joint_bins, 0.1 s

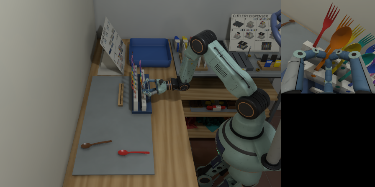R joints 48 49 116 124 80 -80, 510 -293 982, 99 12 -12, 12 -99 2, 6, tips 0 -14 132, 7 6 130, -7 6 130. Torso joints 303. Base. Camera 523 910 1973, -1 -76 -65, -100 -1 2

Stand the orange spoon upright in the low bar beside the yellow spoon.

128 129 128 130 128 127 0 128 128 128 128 128 128 128 128 128 128 128 128 128
